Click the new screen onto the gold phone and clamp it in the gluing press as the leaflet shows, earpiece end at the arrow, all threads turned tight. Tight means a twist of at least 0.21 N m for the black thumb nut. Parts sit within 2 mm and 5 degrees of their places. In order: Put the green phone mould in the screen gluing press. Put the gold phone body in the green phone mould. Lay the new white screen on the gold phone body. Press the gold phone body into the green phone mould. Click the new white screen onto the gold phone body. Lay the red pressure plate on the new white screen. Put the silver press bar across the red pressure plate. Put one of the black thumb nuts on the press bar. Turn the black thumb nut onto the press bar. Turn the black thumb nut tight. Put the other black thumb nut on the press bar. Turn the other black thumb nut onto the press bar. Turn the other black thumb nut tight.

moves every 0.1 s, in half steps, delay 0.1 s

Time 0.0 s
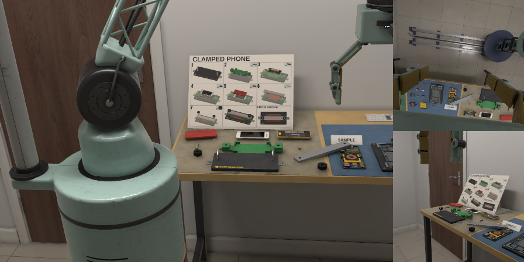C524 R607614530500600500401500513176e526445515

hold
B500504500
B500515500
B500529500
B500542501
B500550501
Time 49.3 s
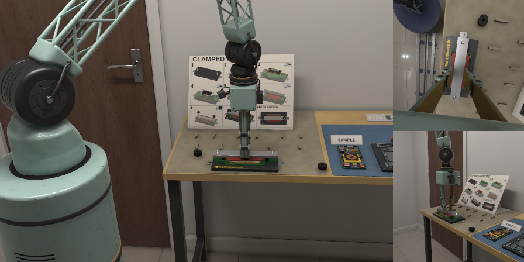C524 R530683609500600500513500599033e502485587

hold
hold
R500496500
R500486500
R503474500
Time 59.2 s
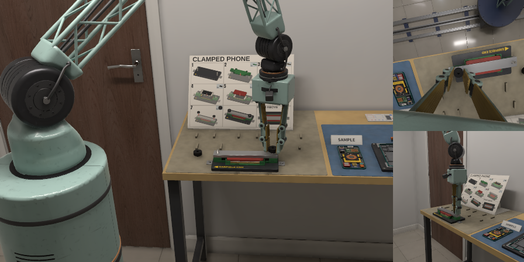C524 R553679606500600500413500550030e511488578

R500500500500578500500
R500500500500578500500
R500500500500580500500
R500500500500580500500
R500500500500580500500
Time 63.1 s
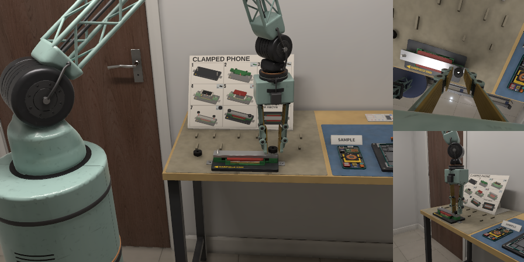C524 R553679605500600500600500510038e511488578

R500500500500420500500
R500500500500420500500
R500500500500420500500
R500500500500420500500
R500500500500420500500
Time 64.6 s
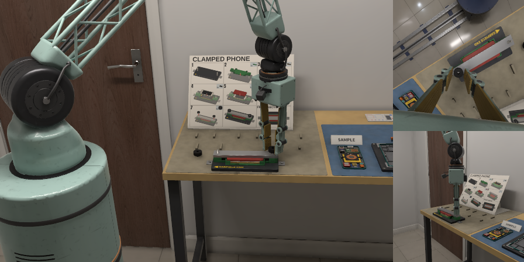C524 R553679606500600500426500568038e511488578

R500500500500420500500
R500500500500420500500
R500500500500418500500
R500500500500418500500
R500500500499420499500
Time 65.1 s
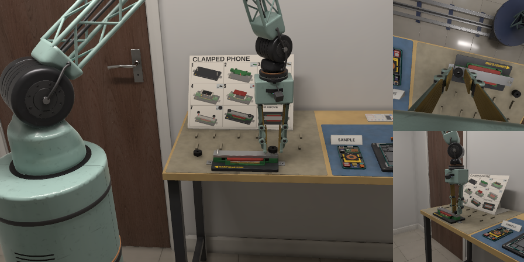C524 R553679606500600500400500498038e511488578

R500500500499420499500
R500500500500420500500
R501500499500420500500
R500500500500420500500
R500500500500420500500
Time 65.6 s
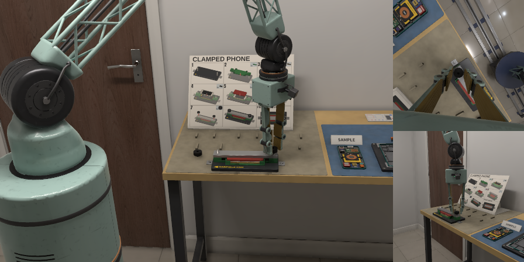C524 R553679605500600500430500429038e511488578

R500500500500420500500
R500500500500420500500
R500500500500420500500
R500500500500420500500
R500500500500432500483
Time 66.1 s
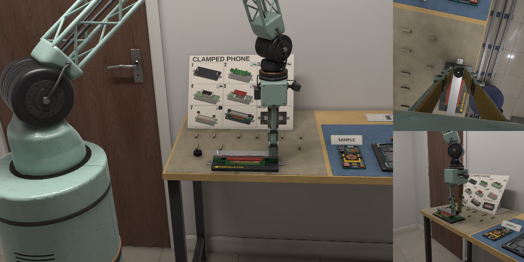C524 R553679606500600500499500400038e511488578

R500500500500464500500
R500500500500490500500
hold
hold
hold
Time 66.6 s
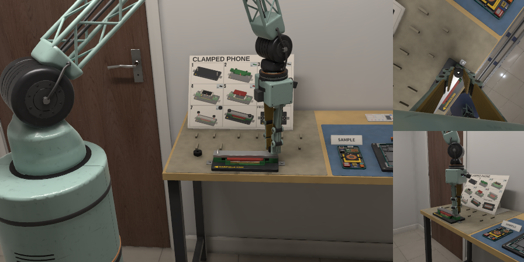C524 R553679605500600500530500405030e511488578

R500500500500514500500
R500500500500546500500
R500500500500572500500
R500500500500580500500
R500500500500580500500
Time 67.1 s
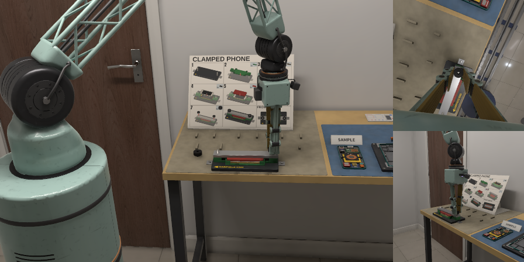C524 R553679605500600500499500400030e511488578

R500500500500582500500
R500500500500582500500
R500500500500582500500
R500500500500582500500
R500500500500582500500
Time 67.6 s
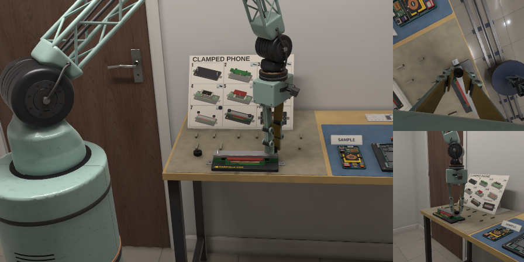C524 R553679605500600500430500429030e511488578

R500500500500582500500
R500500500500580500500
R500500500500582500500
R500500500500582500500
R500500500500582500500
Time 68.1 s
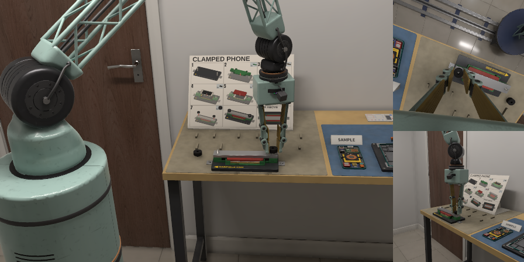C524 R553679605500600500400500499030e511488578

R500500500500582500500
R500500500500582500500
R500500500500580500500
R500500500501582499500
R500500500501582499500
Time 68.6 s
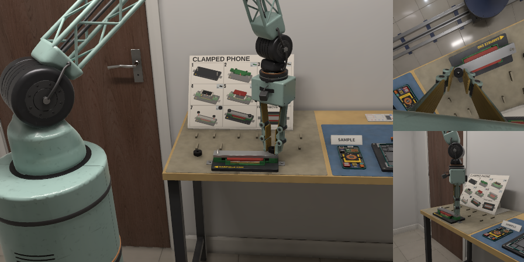C524 R553679605500600500428500569030e511488578

R500500500500582500500
R501500501500582500500
R500500500500582500500
R500500500500582500500
R500500500500582500500
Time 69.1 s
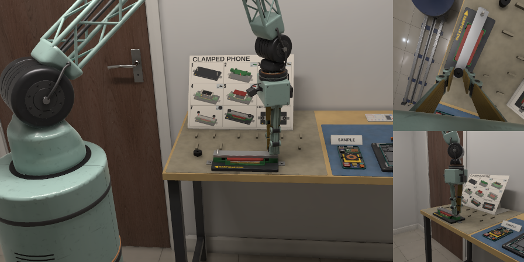C524 R553679606500600500497500600030e511488578

R500500500500580500500
R500500500500580500500
R500500500500582500500
R500500500500582500500
R500500500500582500500
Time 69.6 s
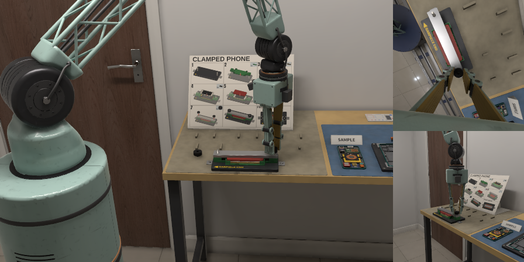C524 R553679606500600500568500573030e511488578

R500500500501582499500
R500500500500582500500
R500500500500582500500
R500500500501582499500
R500500500501582499500
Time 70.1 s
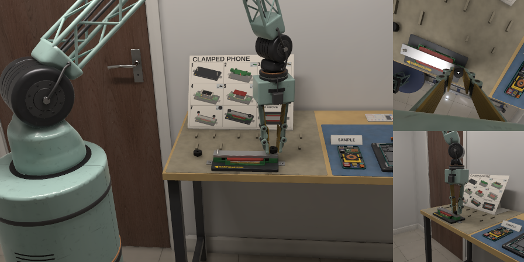C524 R553679606500600499600500504030e511488578

R500500500500582500500
R500500500500578500500
R500500500500562500500
R500500500500542500510
R500500500500522500508
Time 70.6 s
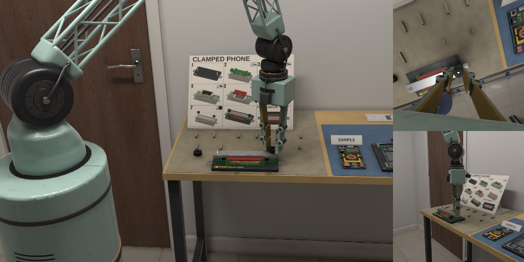C524 R553679606500600500578500438030e511488578

hold
hold
hold
hold
R500500500500466500500
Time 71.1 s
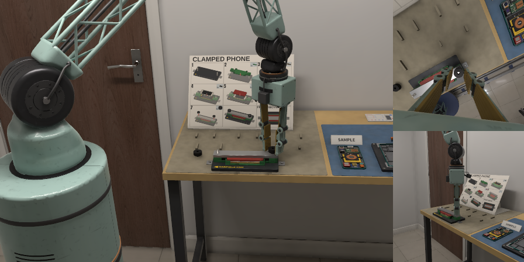C524 R553679606500600500572500430038e511488578

R500500500500432500500
R500500500500420500500
R500500500500420500500
R500500500500420500500
R500500500500418500500
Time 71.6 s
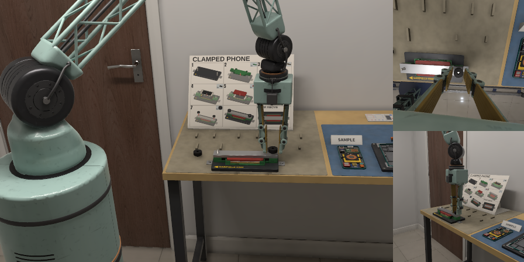C524 R553679606500600500599500486038e511488578

R500500500500418500500
R500500500500420500500
R500500500500420500500
R500500500500420500500
R500500500500420500500
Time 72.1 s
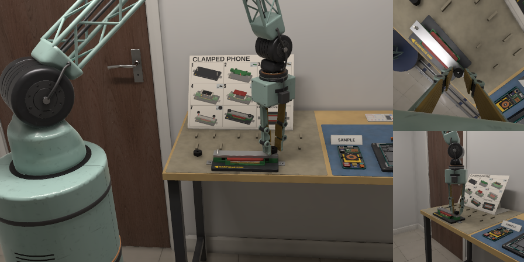C524 R553679606500600500581500559038e511488578

R500500500500420500500
R500500500500420500500
R500500500500420500500
R500500500500420500500
R500500500500420500500
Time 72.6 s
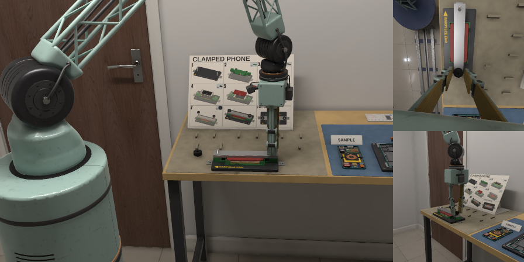C524 R553679606500600500517500598038e511488578

R500500500500420500500
R500500500500420500500
R500500500500420500500
R500500500500420500500
R500500500499420499500
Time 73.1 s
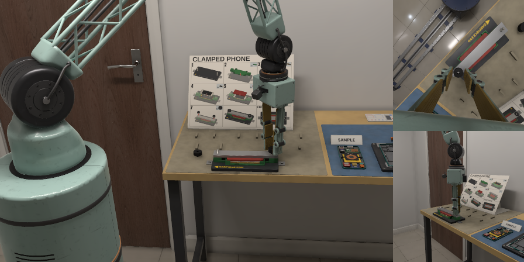C524 R553679606500600500445500583038e511488578

R500500500499420499500
R500500500500420500500
R500500500500420500500
R500500500500420500500
R500500500500420500500
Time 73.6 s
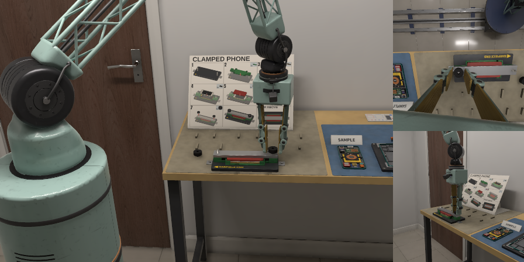C524 R553679606500600500402500522038e511488578

R500500500500420500500
R500500500500420500500
R500500500500420500500
R500500500500420500500
R500500500500420500500
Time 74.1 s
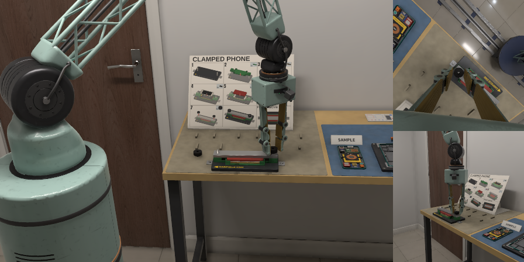C524 R553679606500600500415500448038e511488578

R500500500500420500500
R500500500500420500500
R500500500500420500500
R500500500500420500500
R500500500500420500500
